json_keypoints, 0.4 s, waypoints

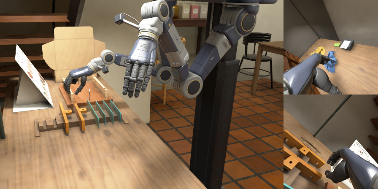R 498 -366 876, 29 -19 -94, 92 -22 33, 20, tips 15 29 124, 24 64 125, 6 65 125, -10 40 66, -21 39 59. L 553 198 1071, 9 -13 -99, -74 -67 2, 96, tips 15 12 123, 21 -106 124, 4 -106 125, -13 -107 122, -28 -104 102. Base. Camera 1014 843 1328, -58 -74 -34, -80 61 3
{"right": {"points": [462.8, -343.4, 989.1, 479.2, -361.5, 869.9, 516.1, -370.3, 883.1], "thumb": [15.3, 29.2, 124.3], "index": [23.8, 64.1, 125.4], "middle": [6.4, 64.7, 125.4], "ring": [-9.6, 40.1, 65.8], "little": [-21.3, 38.6, 59.2]}, "left": {"points": [541.6, 213.0, 1189.9, 509.8, 158.8, 1072.4, 595.4, 237.1, 1070.4], "thumb": [15.1, 12.0, 123.1], "index": [21.1, -105.7, 124.2], "middle": [4.0, -106.2, 125.3], "ring": [-12.5, -106.9, 121.6], "little": [-28.1, -104.4, 102.2]}, "base": [0.0, 0.0, 0.000]}

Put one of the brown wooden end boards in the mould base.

{"right": {"points": [566.5, -310.4, 989.3, 550.2, -307.6, 868.7, 589.3, -318.5, 870.0], "thumb": [15.3, 29.3, 124.3], "middle": [6.4, 64.6, 125.4], "ring": [-9.6, 40.3, 65.8], "little": [-21.0, 38.4, 59.2]}, "left": {"points": [542.1, 212.3, 1189.8, 510.3, 158.1, 1072.3, 595.9, 236.4, 1070.2]}, "base": [0.0, 0.1, 0.000]}
